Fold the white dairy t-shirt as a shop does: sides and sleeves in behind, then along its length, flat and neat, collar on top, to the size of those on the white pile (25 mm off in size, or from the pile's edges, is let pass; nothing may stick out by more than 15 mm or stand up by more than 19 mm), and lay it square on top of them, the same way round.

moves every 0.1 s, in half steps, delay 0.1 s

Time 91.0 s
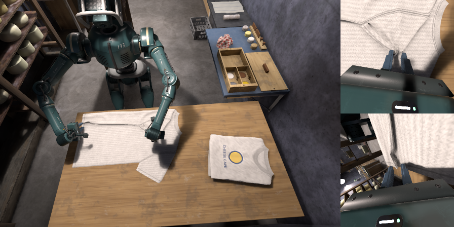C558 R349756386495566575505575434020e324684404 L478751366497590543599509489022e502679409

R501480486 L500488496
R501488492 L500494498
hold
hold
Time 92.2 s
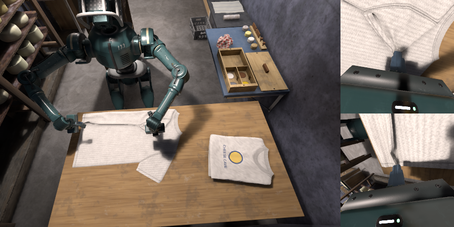C558 R348754389496589546506546411000e308673414 L478750368496598521599501513000e515672416

R497502514468500498500 L501502510482480495500
R497500514470500498500 L501502508482480495500
R497500514470500496500 L499500508480478495500
R497500512468500496500 L500504506482480495500
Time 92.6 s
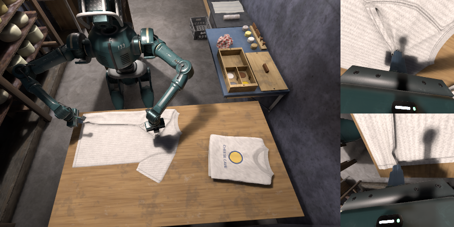C558 R348754392498597523507523403000e299671423 L478750370498600507596500529000e521668420

R497500514468500498500 L502516498490488497500
R497502512472500498500 L503528488
R500516506482500499500 L503534480
R500532502 L502532478500500500500
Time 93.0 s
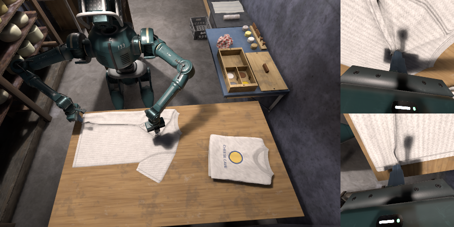C558 R347755394500600501507501400000e292671433 L478755369500600500593500536000e523669421

R500536494 L500530478
R501532488 L499530482
R501526488 L501526488
R501520492 L500522494
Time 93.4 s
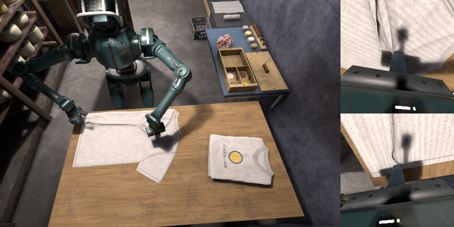C558 R347762393500600500507500400000e293673431 L478761364500600501593500536000e519673418

R500516494e507502490 L500514496
R500512496e509498489 L500510498
R500508498 L502508500
R500504500
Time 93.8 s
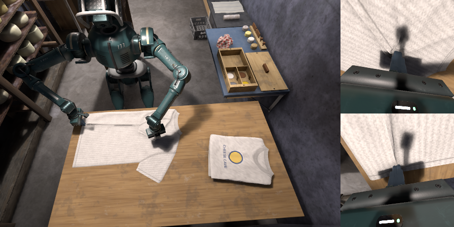C558 R347765392500600500507500400000e294674429 L478764364500600500593500536000e518675418

hold
hold
hold
R500490500 L498486500
R500476498 L498472502
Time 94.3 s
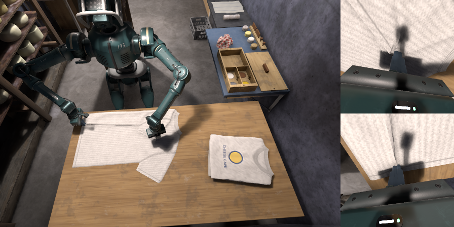C558 R347764392500600500507500400000e294673429 L478764364500600500593500536000e518675418

R500468498 L498464502
R500466496 L496468504
R501466482 L481478513
R504464464 L468492524
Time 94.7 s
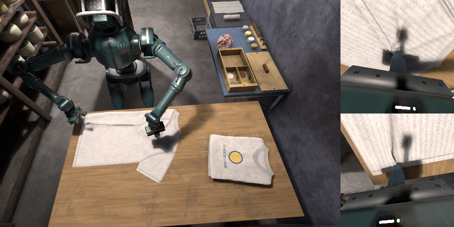C558 R348758391500600500507500400000e293672431 L477757364500600500593500536000e519672419

R505466458 L462498527
R505468460 L462498529
R504480474 L460496529
L462496529
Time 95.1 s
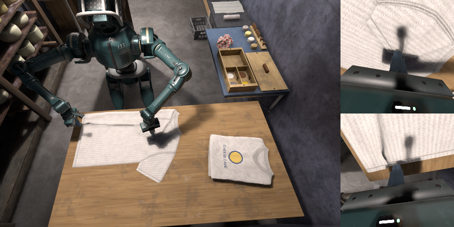C558 R349751383500600500507500400000e295669428 L469756371500600500593500536000e518670418

L462498527
L462498527
L466500528
L470504528e490496493
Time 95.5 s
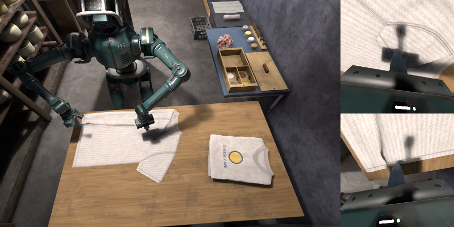C558 R349750382500600500507500400000e295669427 L461756377500600500593500536000e516670417

L472506526e488496493
L474506524e490500493
L485504515e492500495
R500498500
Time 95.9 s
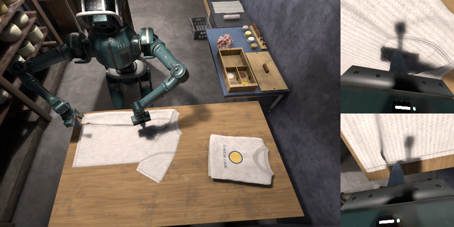C558 R349750382500600500507500400000e295669427 L455757382500600500593500536000e514669415

hold
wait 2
L500500500
R499498492500500500526 L505492490498502500526
R500496478 L514478473494504500500
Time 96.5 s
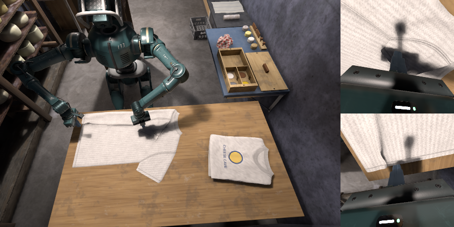C558 R349750382500600500507500400000e295669427 L455757382500600500593500536000e514669415

R502494466 L523466453492508499500
R503492458 L528458442490510499500
R501492458 L528458442490510497500
R501492462 L526462448492508497500
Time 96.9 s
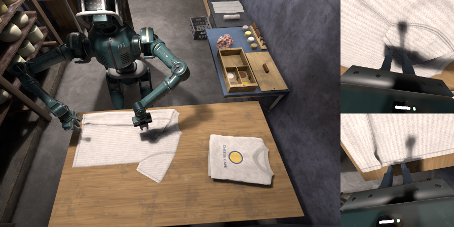C558 R349749376500600500507500400026e298669424 L459750373500600495595502531026e516666416

R500494472 L519474463494506500500
L509488483
R500500498
hold
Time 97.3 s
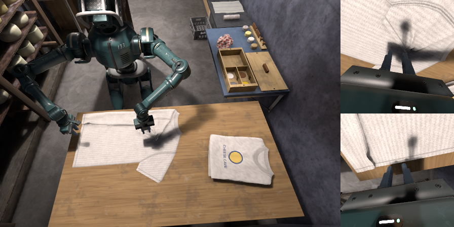C558 R349748370500600500507500400026e301669421 L463744365500600490596502527026e516664417

hold
B505500500
B517500500
B533500500
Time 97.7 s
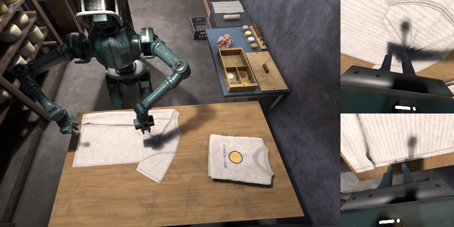C558 R349748369500600500507500400026e301669420 L463744364500599490596502527026e516664416

B544500500
B547499500
B540499500
B526500500
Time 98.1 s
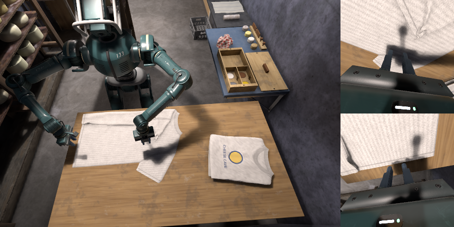C558 R350748349500600500507500400026e302669403 L465745345500600490596502527026e517664399

hold
hold
hold
hold
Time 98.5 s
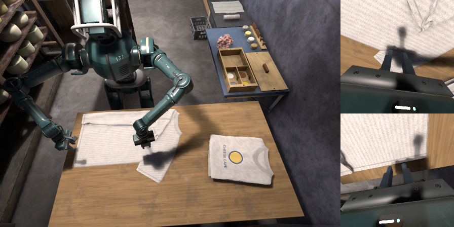C558 R350748346500600500507500400026e302669396 L465744342500600490596502527026e518664392

hold
L500500500
hold
hold
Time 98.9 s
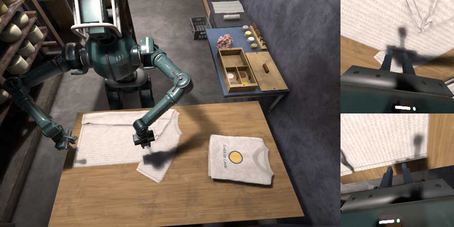C558 R350748346500600500507500400026e302669397 L465744342500600490596502527026e518664393

R500502496 L502502494
R501502492 L505504486498500500500
R503504486 L508506474496500500500
R501504480 L513508463494500500500
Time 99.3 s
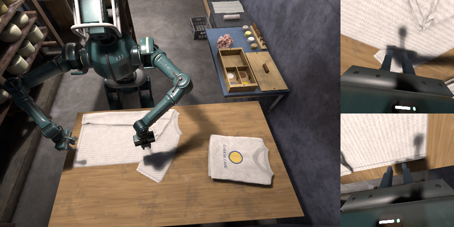C558 R350748344500600500507500400026e303669396 L466745339501599489596502527026e518664393

R502506474 L517510451492500499500
R504508468 L520512443490500499500
R504508464 L525514436490500499500
R505508462 L525516432488500499500
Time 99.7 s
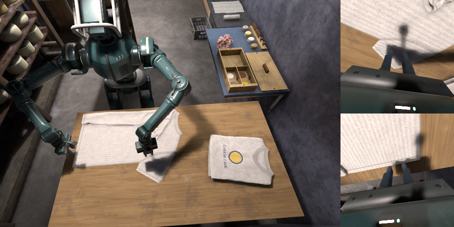C558 R351750338500600500507500400026e306670393 L470747328501599483596503526026e515667391

R505510462 L525516430488500499500
R505510462 L525514430488500499500
R502508464 L525514436490500499500
R502508468 L522514439490500499500
